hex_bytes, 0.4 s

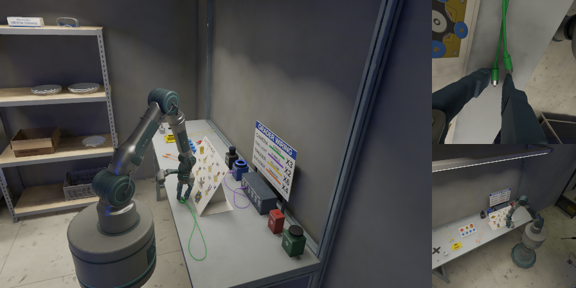R -173 939 1262, -18 98 -2, -91 -17 -38, 26. Base. Camera 957, 1 43 90, 100 -3 0

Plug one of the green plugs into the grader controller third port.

7D1800800800800800B51800800800
